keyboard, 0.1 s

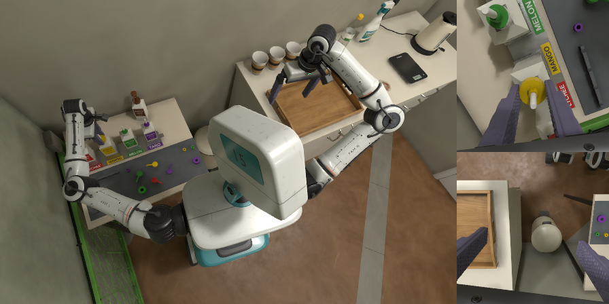R 306 710 533, 0 100 0, -96 0 -29, 128. L -464 1060 489, 0 100 0, 18 0 -98, 35. Base. Camera 1231, 11 91 39, 99 -12 0

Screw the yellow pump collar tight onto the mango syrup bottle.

L> q12 x6
